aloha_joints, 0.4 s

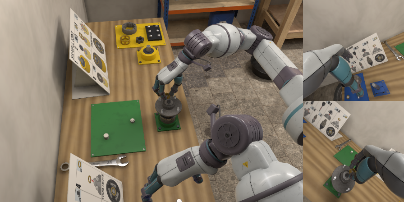R joints -23 77 81 125 83 -75 21, 548 -526 993, 3 0 -100, 100 4 3, 15, tips 22 39 153, 34 73 154, 9 75 155. L joints 149 25 -79 103 79 -98 76, 705 -56 1178, 0 0 -100, -100 0 0, 119, tips 21 14 152, 30 -130 154, 6 -130 154. Torso joints 281. Base. Camera 857 223 1876, -20 -62 -76, -96 30 1
[2.607, 0.434, -1.372, 1.789, 1.379, -1.710, 1.321, 1.00, 0.021, 0.014, 0.152, 0.030, -0.130, 0.154, 0.006, -0.130, 0.154, -0.399, 1.343, 1.420, 2.185, 1.453, -1.318, 0.366, 0.12, 0.022, 0.039, 0.153, 0.034, 0.073, 0.154, 0.009, 0.075, 0.155, 0.281, 0.000, 0.000, 0.000]

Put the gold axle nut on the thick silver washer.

[2.607, 0.435, -1.373, 1.790, 1.378, -1.709, 1.321, 1.00, 0.021, 0.014, 0.152, 0.030, -0.130, 0.154, 0.006, -0.130, 0.154, -0.400, 1.329, 1.412, 2.204, 1.459, -1.314, 0.371, 0.00, 0.023, 0.064, 0.145, 0.032, 0.063, 0.151, 0.008, 0.061, 0.149, 0.281, 0.000, 0.000, 0.000]
